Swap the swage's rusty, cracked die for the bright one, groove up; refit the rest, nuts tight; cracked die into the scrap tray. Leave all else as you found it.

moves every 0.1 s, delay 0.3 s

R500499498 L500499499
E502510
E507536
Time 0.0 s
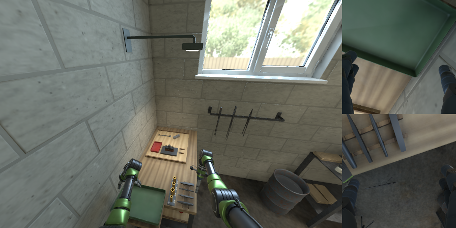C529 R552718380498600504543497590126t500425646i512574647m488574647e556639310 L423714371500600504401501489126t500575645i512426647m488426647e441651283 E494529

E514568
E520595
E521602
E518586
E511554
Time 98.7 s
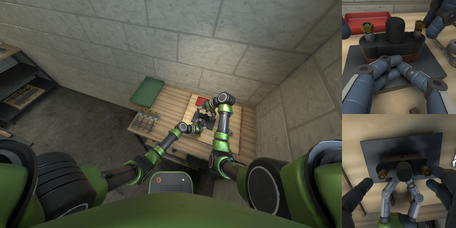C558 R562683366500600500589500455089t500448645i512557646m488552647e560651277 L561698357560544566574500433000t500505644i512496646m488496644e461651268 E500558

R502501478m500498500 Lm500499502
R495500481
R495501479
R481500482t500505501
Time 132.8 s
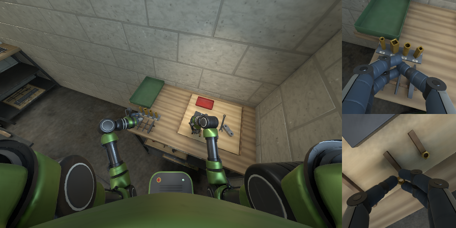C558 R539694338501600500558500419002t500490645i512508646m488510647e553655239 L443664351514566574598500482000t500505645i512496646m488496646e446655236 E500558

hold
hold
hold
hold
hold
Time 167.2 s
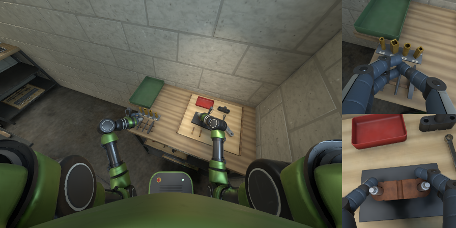C558 R565688364529576558589500455061t500461645i512531646m488547647e552655239 L443664350514566574598500482000t500505645i512496646m488496646e446655235 E500558

R502490516t500492500m500505500
Rt500499500m500502500
hold
hold
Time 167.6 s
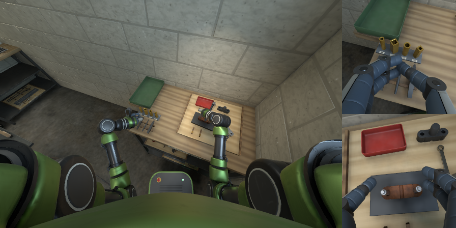C558 R566676366529576558589500455078t500452646i512546646m488547646e552656244 L443664351514566574598500482000t500505645i512496646m488496646e446655237 E500558

hold
hold
hold
hold
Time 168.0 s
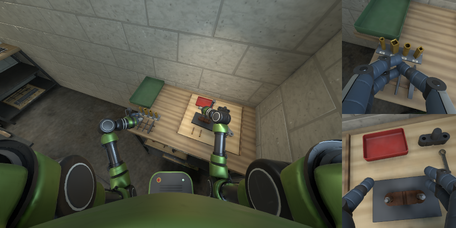C558 R566676368530576557589500454081t500450646i512548646m488549646e553656246 L443664350514566574598500482000t500505645i512496646m488496646e446655236 E500558

hold
hold
R500499499
hold
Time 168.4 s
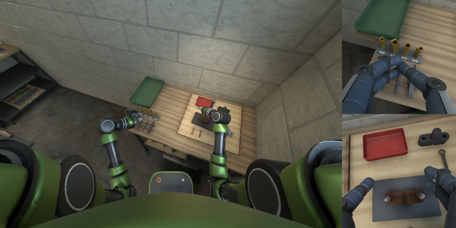C558 R566676369530576557589500454081t500450646i512548646m488549646e553656246 L443664351514566574598500482000t500505645i512496646m488496646e446655236 E500558

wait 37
R500500498497500502500t500494500i500507500m500506500
R499500497493500504500t500485500i500515500m500515500
R499500495487499507500t500483500i500517500m500516500
R499499494483499508500
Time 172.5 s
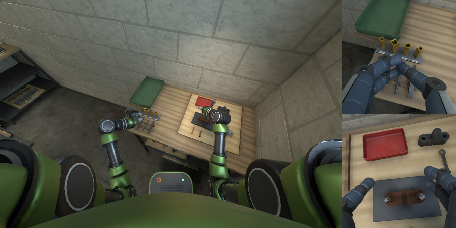C558 R566676369530576557589500454081t500450646i512548646m488549646e553656246 L443664351514566574598500482000t500505645i512496646m488496646e446655236 E500558

R499499493480499510500
R499500493478499511500t500499500
R499501492477499511500
R499500492477499511500
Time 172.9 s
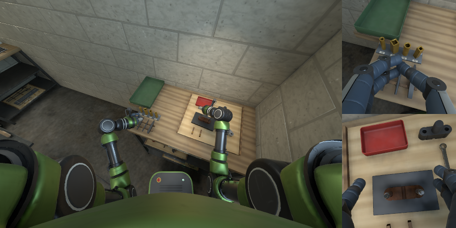C558 R566676368525584549589500455113t500434646i512564647m488564647e554655251 L443664351514566574598500482000t500505645i512496646m488496646e446655236 E500558

R499500492478499511500
R499500493479500510500
R499500494483500508500
R499499495487500506500
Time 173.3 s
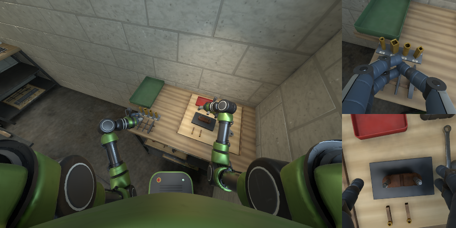C558 R565677365514595528590500456116t500433646i512566647m488565647e556654262 L443664351514566574598500482000t500505645i512496646m488496646e446655236 E500558

R500499497492500504500
hold
hold
hold
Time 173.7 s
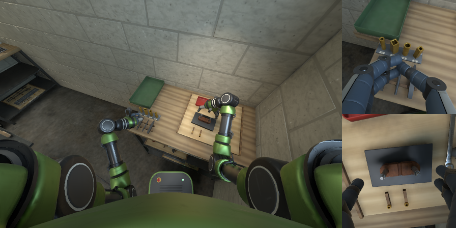C558 R565677362504600508590500456116t500433646i512566647m488565647e559652271 L443664350514566574598500482000t500505645i512496646m488496646e446655236 E500558

hold
hold
hold
hold
hold
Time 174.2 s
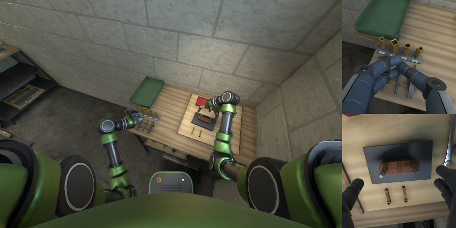C558 R565677362502600505590500456116t500433646i512566647m488565647e560651273 L443664350514566574598500482000t500505645i512496646m488496646e446655236 E500558

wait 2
R499513499500499500500
R499528500
R499542500
R499546500
R499541499501500500500
R500532499
R500519499
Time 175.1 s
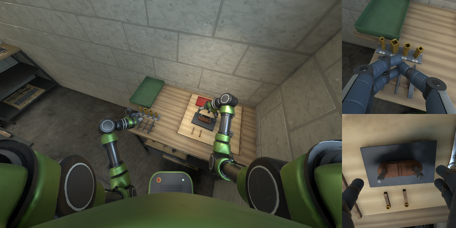C558 R564684363502600504590500457116t500433646i512566647m488565647e559652272 L443664350514566574598500482000t500505645i512496646m488496646e446655236 E500558

hold
hold
hold
hold
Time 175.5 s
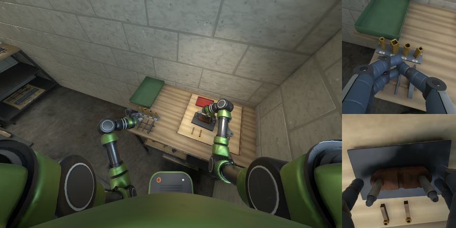C558 R564695363502600505590500457116t500433646i512566647m488565647e559652269 L443664350514566574598500482000t500505645i512496646m488496646e446655236 E500558

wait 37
Rt500503500i500497500m500497500
Rt500511500i500488500m500488500
Rt500512500i500488500m500488500
Rt500511500i500488500m500488500
Rt500501500i500499500m500498500
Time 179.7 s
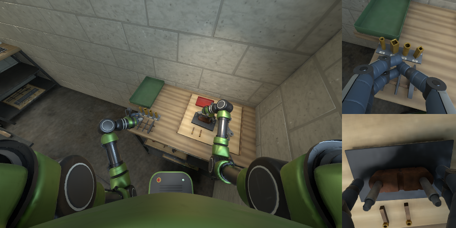C558 R564696363502600505590500456115t500434646i512565647m488565647e559652269 L443664350514566574598500482000t500505645i512496646m488496646e446655236 E500558

Rt500511501i500492501m500490501
Rt500525500i500482501m500480501
Rt500534498i500474500m500472500
hold
Rt500535496i500473498m500468498
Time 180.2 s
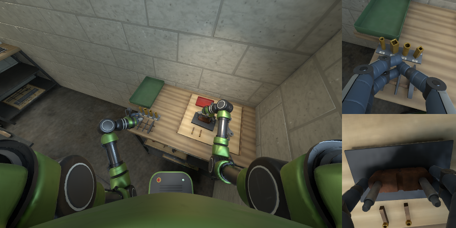C558 R564696363502600505590500456096t500443646i512555647m488556646e558652269 L443664350514566574598500482000t500505645i512496646m488496646e446655236 E500558

Rt500534496i500474498
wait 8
R499494498
R499489498
R499482498
R499475498
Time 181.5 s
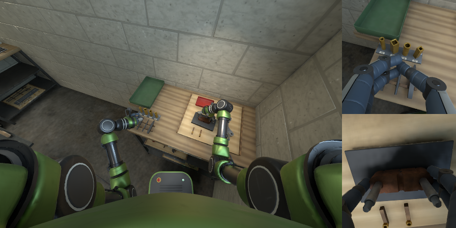C558 R564696363503600505590500456091t500446645i512552647m488556646e558652269 L443664350514566574598500482000t500505645i512496646m488496646e446655236 E500558

R499470498
R499469498
R499469498
R500468499
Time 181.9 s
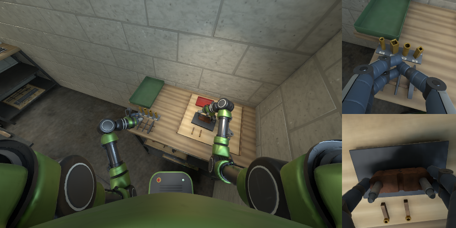C558 R564692362502600505590500456091t500446645i512552647m488556646e558652269 L443664350514566574598500482000t500505645i512496646m488496646e446655235 E500558

R500467499
R500465499
R499465498
R499466499
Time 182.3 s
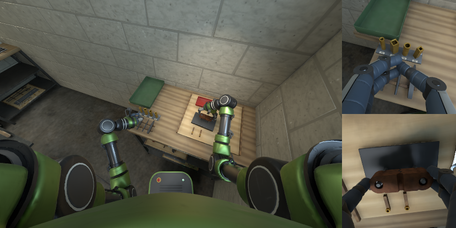C558 R564683362502600505590500457091t500446645i512552647m488556646e559652270 L443664350514566574598500482000t500505645i512496646m488496646e446655235 E500558

R499473499
R500481499
hold
hold
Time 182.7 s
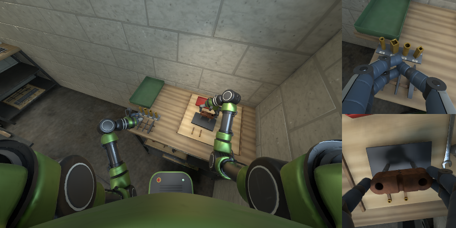C558 R564673362502600505590500456090t500447645i512551647m488556646e560651274 L443664350514566574598500482000t500505645i512496646m488496646e446655236 E500558

hold
hold
hold
hold
